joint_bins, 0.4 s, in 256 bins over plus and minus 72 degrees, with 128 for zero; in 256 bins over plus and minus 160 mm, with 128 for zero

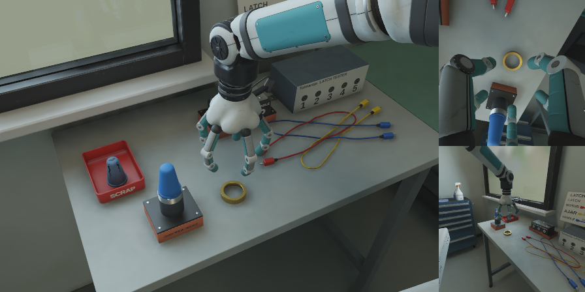R joints -23 15 106 1 59 -129, 518 201 136, 0 1 -100, -89 46 0, 90, tips 0 -53 147, 50 -17 147, 31 43 147, -31 43 147, -50 -17 147. Torso joints 625. Base. Camera -30 404 702, 69 -22 -69, -31 -95 0

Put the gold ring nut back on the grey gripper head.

128 138 134 128 112 127 145 128 128 128 128 128 128 128 128 128 128 128 128 128 128 128 128 128 128 128
